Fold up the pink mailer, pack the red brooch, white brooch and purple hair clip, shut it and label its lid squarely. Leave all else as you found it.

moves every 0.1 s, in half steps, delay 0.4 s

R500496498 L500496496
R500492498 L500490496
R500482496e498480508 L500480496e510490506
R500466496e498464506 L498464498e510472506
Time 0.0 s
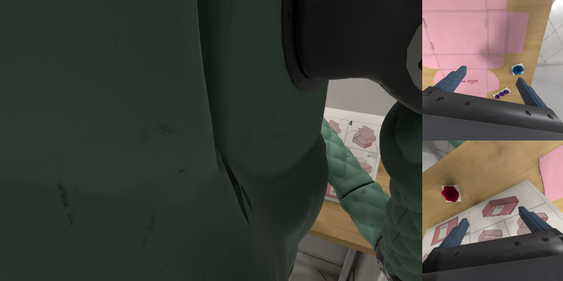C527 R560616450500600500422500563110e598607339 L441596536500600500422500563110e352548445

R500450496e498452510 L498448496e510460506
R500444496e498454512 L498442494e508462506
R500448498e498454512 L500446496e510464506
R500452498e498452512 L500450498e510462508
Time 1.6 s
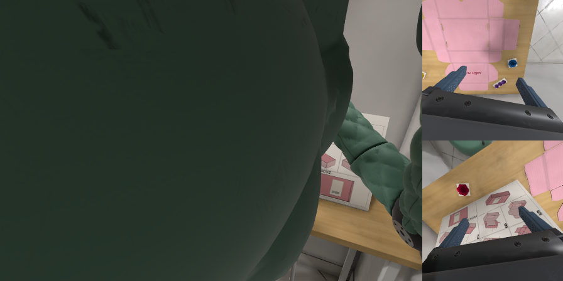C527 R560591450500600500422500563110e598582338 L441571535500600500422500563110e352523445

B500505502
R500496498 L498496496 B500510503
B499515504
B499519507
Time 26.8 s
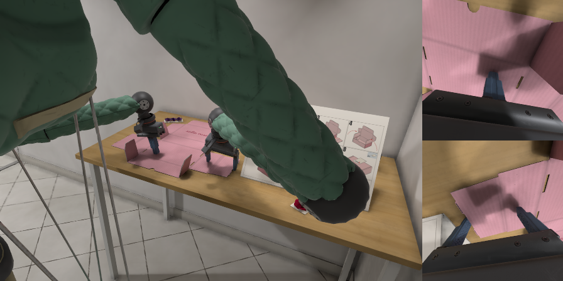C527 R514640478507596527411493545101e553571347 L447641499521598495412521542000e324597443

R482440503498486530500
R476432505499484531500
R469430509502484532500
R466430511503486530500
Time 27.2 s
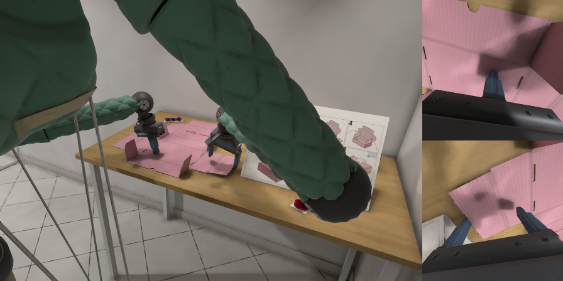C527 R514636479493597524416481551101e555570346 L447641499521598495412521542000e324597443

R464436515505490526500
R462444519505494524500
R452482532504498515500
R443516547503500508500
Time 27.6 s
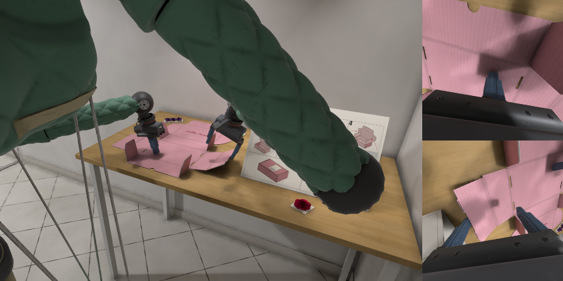C527 R511623480470593521417464542101e559566347 L447641499521598495412521542000e324597443

R435522557501500502500
R435508563498500497500
R434498566495500491500
R437504563495500486500
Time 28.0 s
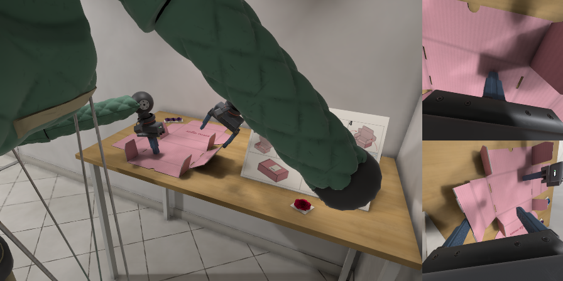C527 R503614484455587522422450537101e557567350 L447641499521598496412521542000e324597443

R444516555493500485500
R451536548495500486500
R460548533496500485500
R470546523496500485500
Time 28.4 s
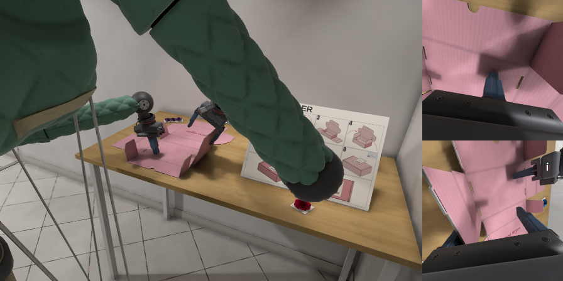C527 R490617496456588520421452538100e549573365 L447641499521598495412521542000e324597443

R487538513497498490500
R496506501
R524468479501500494500
R544440461498500491500
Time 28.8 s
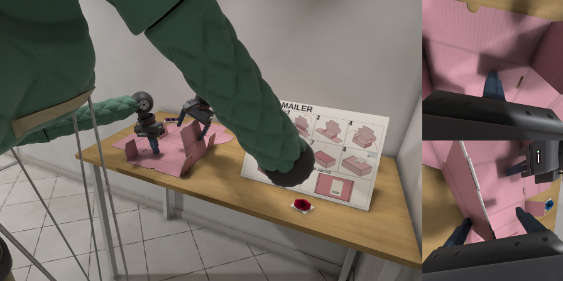C527 R479620505467593515417463541097e542576380 L447641499521598496412521542000e324597443

R556420455496500488500
R549418455493500488500e551458491 L499516496
R542414456492500486500 L498498497
R534418459492496486486 L493480500
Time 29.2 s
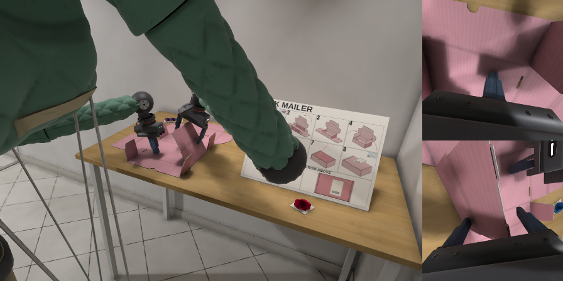C527 R479623506472595513414469541101e541576381 L447641499521598495412521542000e324597443

R512452470496484488500 L466464521501504504500
R489492483500472490472 L433458544503508508529
R479518489503464490500 L412464560503510510500
R478524491503462490481 L409476559504510512540
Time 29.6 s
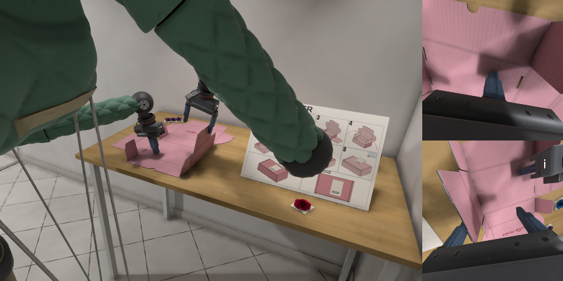C527 R490607497481598510412478542100e552568378 L447641499521598496412521542000e324597443

R482524493503462490500 L409480565503510513540
R482524493503462490486 L412486565503510513540
R480524493504462492500 L413492567504510512538
R480524493504462492486 L419498559503510510500
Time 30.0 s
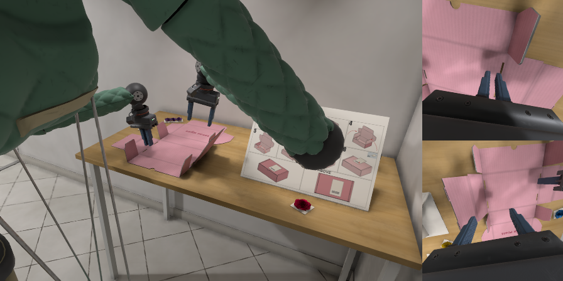C527 R490603493487599507405486527072e555564379 L436634507516599496413516547023e316593449

R480524493503462490500 L446498539
R480522490503462490487 L481498512
R480520490504462492500 L499498498501500502500
R480520490502464493489
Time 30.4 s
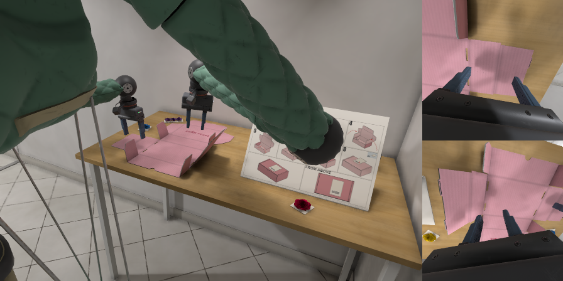C527 R487608492492600506400492500045e556563381 L418631520507600498416507553100e305586457

R480520493502464493500
R480522493503462490495
R481522492503462490500
R480522490503462490500
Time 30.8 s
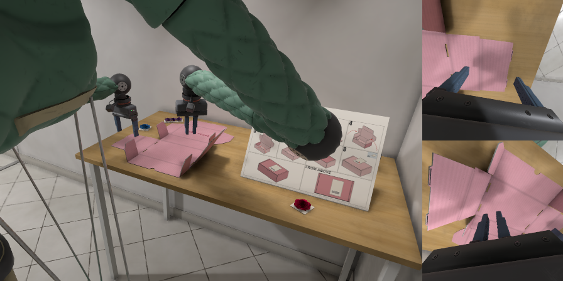C527 R482613490497600507404499472017e556562383 L411631525504600498417505555100e301583459

R481522492504464492500
R482524493504462492500
R485526494504462492500e503488520
R485526494504462492500
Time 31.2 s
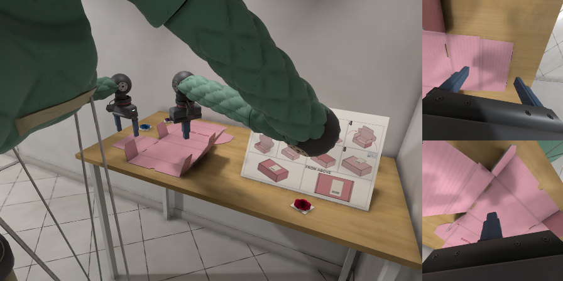C527 R478618489501600508415505447000e556561386 L411631525504600498417504555100e301583459

R488528494503462490500
R488526494503464490500
R491526495502472493500
R494528495502480496500
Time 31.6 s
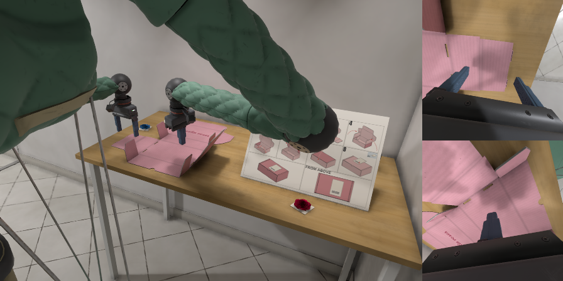C527 R474624488505599511433511427000e556559389 L411631525504600498417504555100e301583459

R498518497
hold
hold
hold
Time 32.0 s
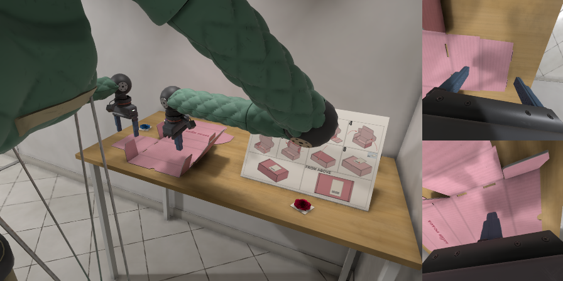C527 R472630487508599515454516413000e557558391 L411631525504600498417504555100e301583459

hold
hold
R502498496
L503496498
R503498498
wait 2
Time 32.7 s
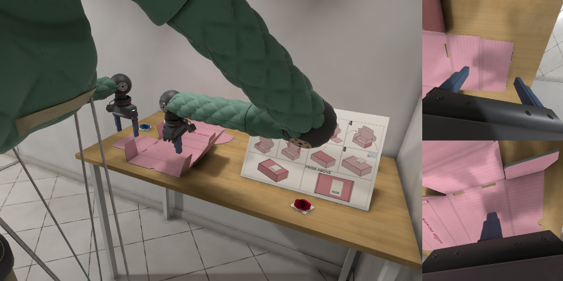C527 R472632487508599515457517411000e556558391 L411631525504600498417504555100e301583459

R502520499500498500500 L501528494500498500500
R502542499500496500500 L501556489
R502552499 L501558489500498500500
R502544499 L502532496
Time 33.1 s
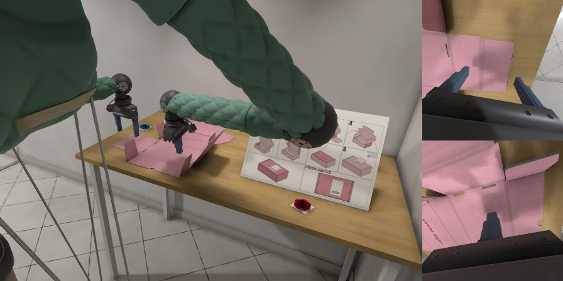C527 R472633487508599515457517411000e556558391 L411631525504600498417504555100e302583459

R500526497 L500512497
R500518497
hold
L502502499
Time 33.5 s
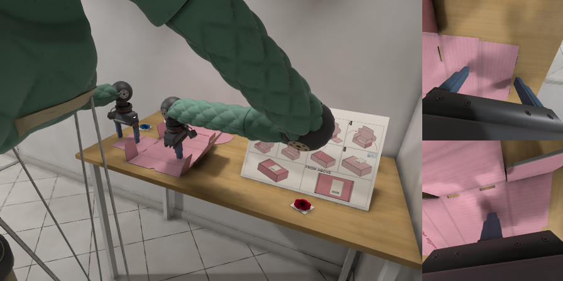C527 R472640487507599515459517411000e555560390 L411640524504600498416504554100e303585457

hold
L503500498
L505498496
L508496494
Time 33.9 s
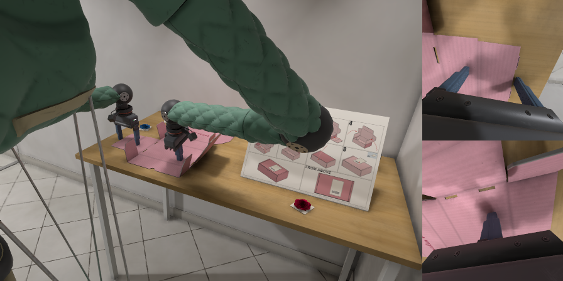C527 R472641487507598516459518411000e554561390 L411641524503600499416503555100e303585457

L512496493
hold
hold
hold
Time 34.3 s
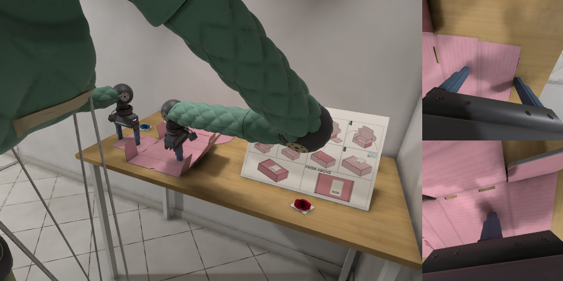C527 R472641487507598516459517411000e554561391 L412641524503600499416503554100e304585457

L505496496511500489500
L505494496524500482500
L504494495530498477500
L504492495530494477500
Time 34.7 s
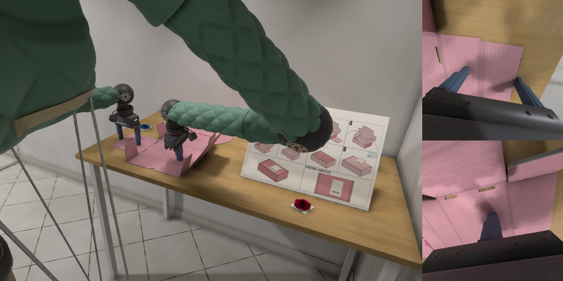C527 R472641487508599515459517411000e554561391 L412641524503600499416503554101e304585457

L509494498519484483500
L511494504504472489500
L512494509495466494500
L509494508494468495500
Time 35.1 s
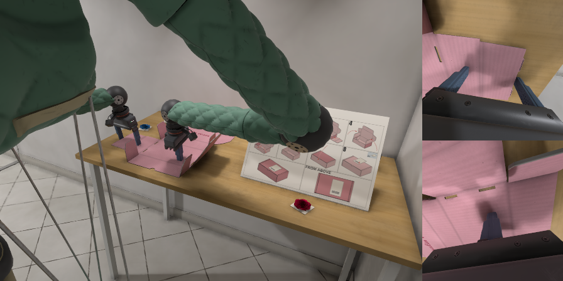C527 R472641487508599515459517411000e554561391 L413641524514598515416504554101e298585451

L504486505485482491500
L502476499476496485500
L504460495474506482500
L508448491474512482500
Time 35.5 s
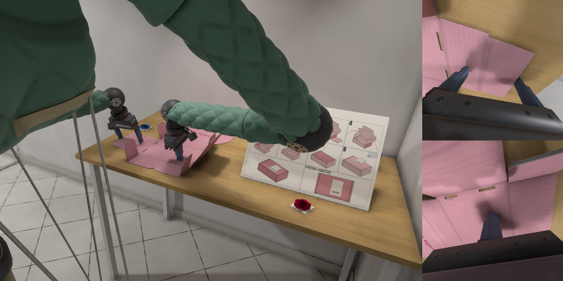C527 R472641487508599516459517411000e554561391 L414640526516596522407507537101e299588444

L513438487474514482500
L519432485474516482500
L527430482474516479500
L531430481477514477500
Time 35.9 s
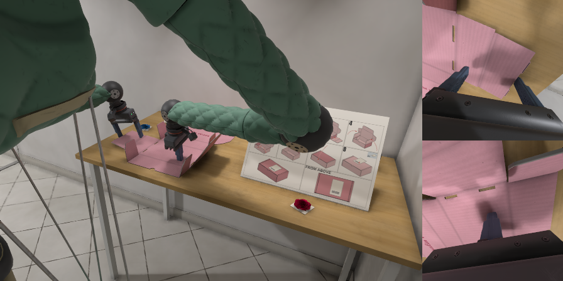C527 R472641487508599515459517411000e554561391 L414634526525597508408521533101e300589445

L535434480481510479500
L538444481487506483500
L554482481490502487500
L572516485
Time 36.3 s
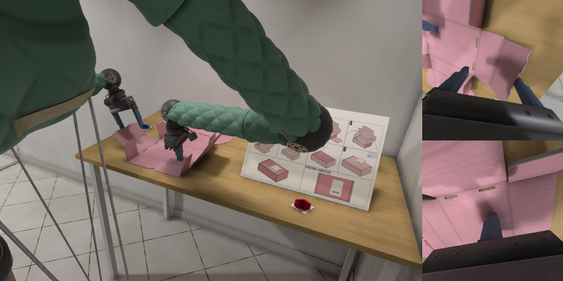C527 R472641487508599515459517411000e554561391 L418622523537592488415538537100e301587450

L586520487
L590504489502500503500
L591500488506500508500
L588504490508500514500
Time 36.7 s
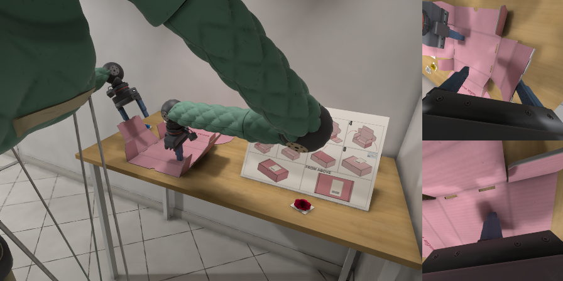C527 R472641487508598516459517411000e554561390 L427615520546586479421551536100e305588452

L575516490508500514500
L567536492509502511500
L550548492507502512500
L537540489509500511500
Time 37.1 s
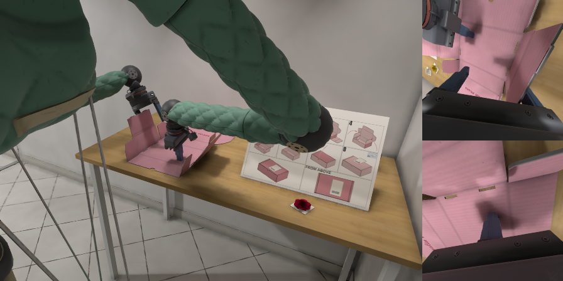C527 R473641487507598516459517411000e554561391 L445616518542589480419546536099e320591455

L519522488505500506500
L501502494504500502500
L469468506504500505500
L443440514505500509500
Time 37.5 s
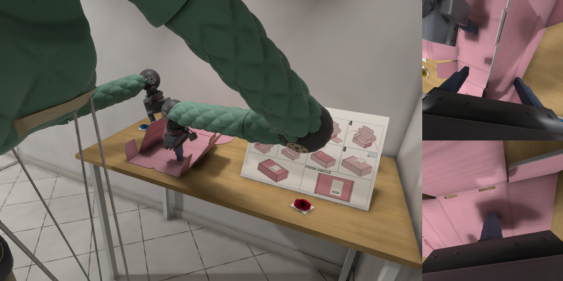C527 R473641487507599516458517411000e554561391 L458623517531594485415535539100e333592460

L429424516506500511500
L430418514507500512500
L439414506505500514500
L449418506503500513492e479466551
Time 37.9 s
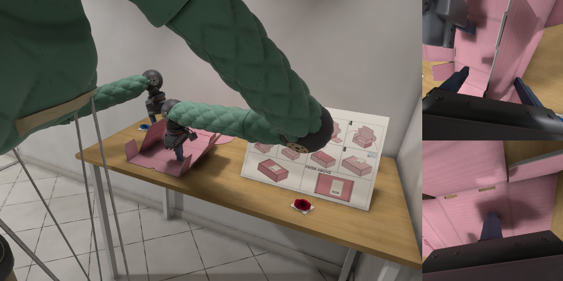C527 R473641487507598516458517411000e554561391 L456621516527596488413529540100e334592461

L482454529492502519500e506448584
L514494555478504524478e539426619
L534526570471504528500e558412632
L531542567472502526486e561410619
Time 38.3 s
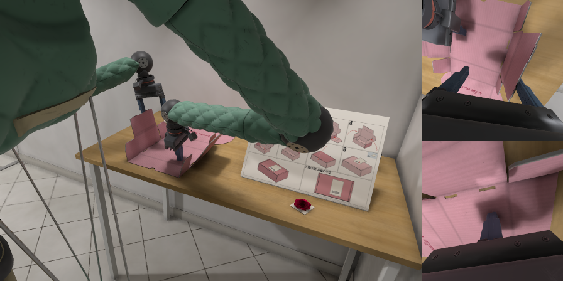C527 R473641487507598516459517411000e554561390 L442605519519598492411520541100e326587466

L524552560472502526500e565412604
L513558550472504526492e571418589
L506566544474504525500e578424576
L502570536477502523493e582436558
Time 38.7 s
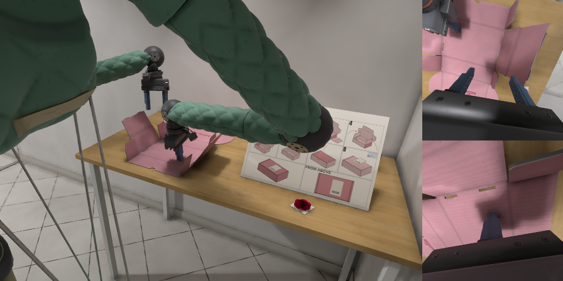C527 R473641487507598516459517411000e554561390 L445605530501597477409511541068e329574487

L500574523484500515500e570466529
L500566507e547500502
L499542496
hold
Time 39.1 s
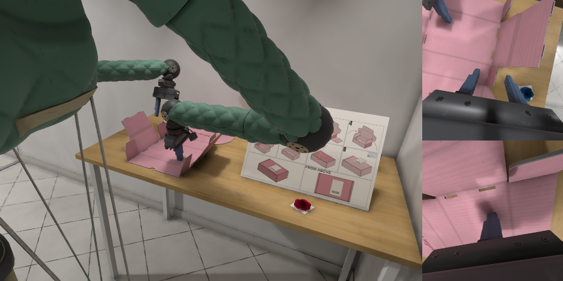C527 R473641487507598516459517411000e554561390 L447619540483590459409502542048e342557506

L497498500
hold
hold
hold
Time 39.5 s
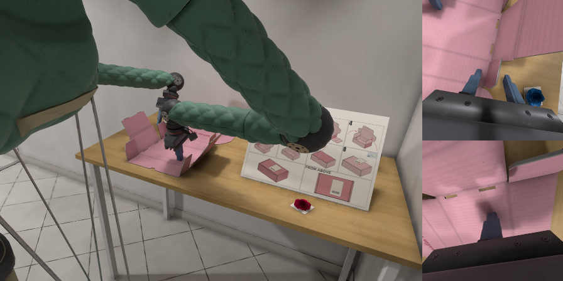C527 R473641487507598516459517411000e554561390 L448630542479586454409500541048e350554509

L507498500500502500480
L514496499500504500466
L515496496
L509498495500502500470
L504500495500500500500
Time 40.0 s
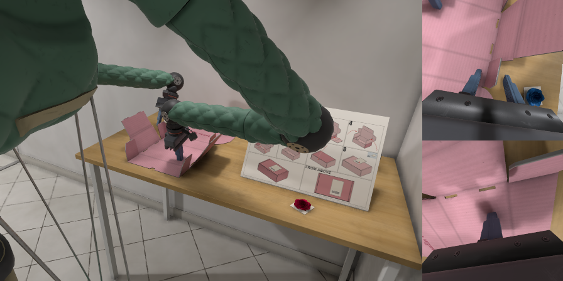C527 R473641487507598516459517411000e554561390 L448630542479587454409500542048e350554509

L500498497
hold
L498498497504500499500
L497494492515500493500
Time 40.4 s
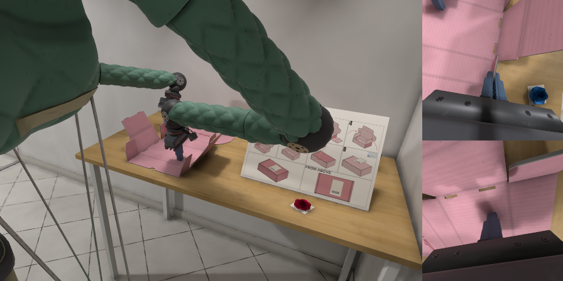C527 R473641487507598516459517411000e554561390 L450630542478586455410500543003e353554509

L492488486529500485500
L489486483537500482500
L487486480535500480500
L489488479534500482500
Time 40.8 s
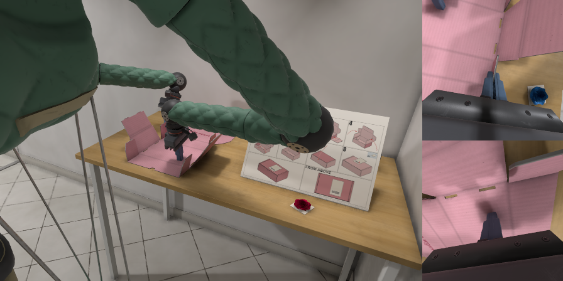C527 R473641487507598516459517411000e554561390 L450630542479587456410500543002e353554509

L489490479537502482500
L490492477537502482500
L489494476534500482500e446502486
L489496476534500482500
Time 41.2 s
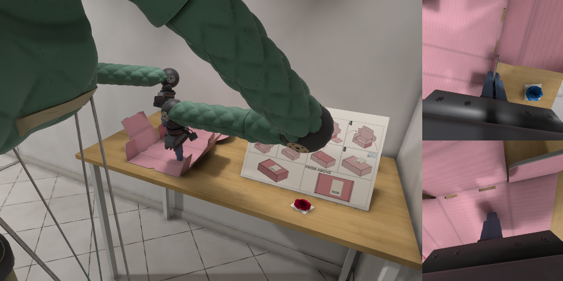C527 R472641487507598516459517410000e554561390 L449627539491598480410500543002e338554507

L489498476534502482500
L489500473535502483500
L489502473535500483500
L489506476533500484500
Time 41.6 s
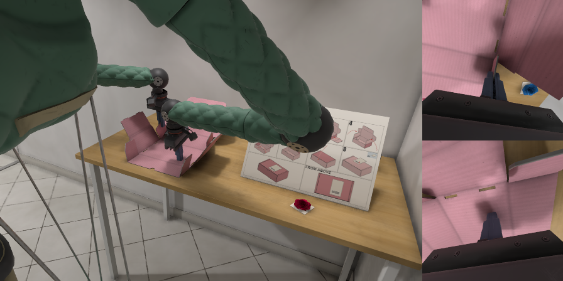C527 R472641487507599516459517410000e554561390 L447626535503600507409500542002e324555504

L491508475534502482500
L491510475534502482500e466518468
L491514475531502484500
L490520477518502491500
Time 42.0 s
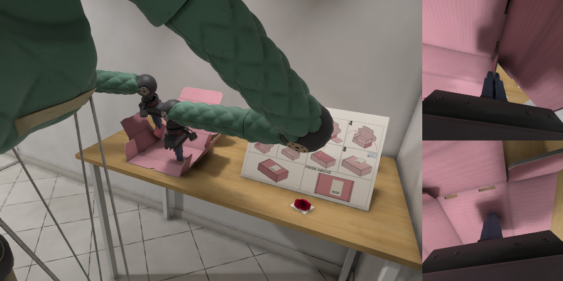C527 R472641487507599516459517410000e554561390 L445625531516593534409500542002e313557499

L490526477
L492532476
R500512497500500500522 L490536477
R505488496498502501500 L491540479
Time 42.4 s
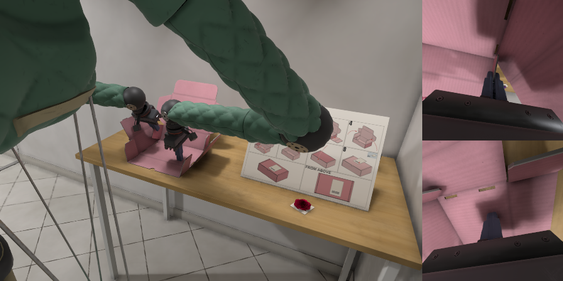C527 R472641487507598516459517410000e554561390 L443626527526579556410500543002e305560492

R509460496495502504540 L494538482
R520444493489504506540 L497530490
R527440492486506508540
R530448490483508508523
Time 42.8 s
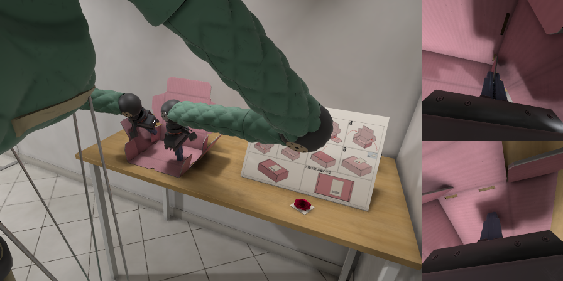C527 R472641487507598516459517410000e554561391 L441629522527577557409500542003e303563488

R530450490483508508524
R530454490483508508500
R531456491483508508523e519472505
R533458490482508509500
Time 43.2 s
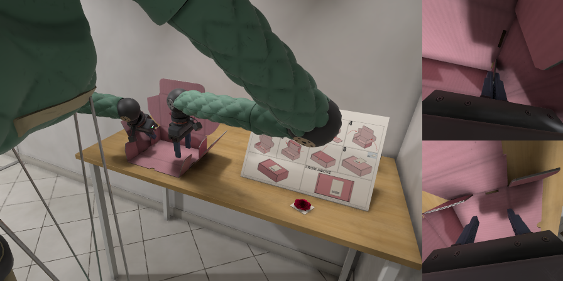C527 R477631486504600508455508411066e558557390 L440633520527578557410500543003e302564486

R531460491483508508500
R520474493489504506500
hold
hold
